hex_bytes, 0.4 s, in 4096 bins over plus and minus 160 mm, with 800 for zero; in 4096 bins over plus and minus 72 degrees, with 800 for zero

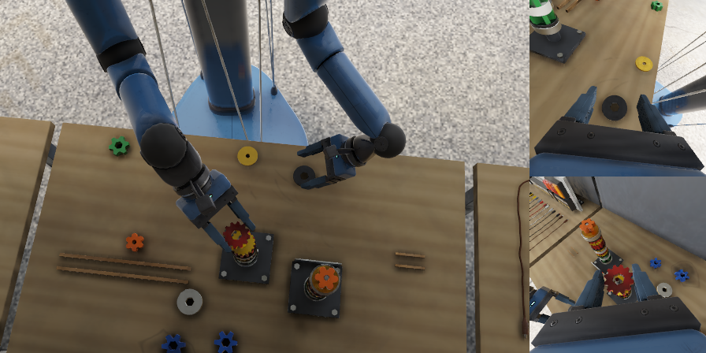R -63 935 179, 51 67 -54, -73 0 -69, 50. L 88 1159 380, -74 67 -7, -9 0 100, 72. Base. Camera 1220, -1 95 30, 100 1 0

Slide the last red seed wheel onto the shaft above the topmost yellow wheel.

81B7C18428057FD7F792A8008008008008008003BA800800800
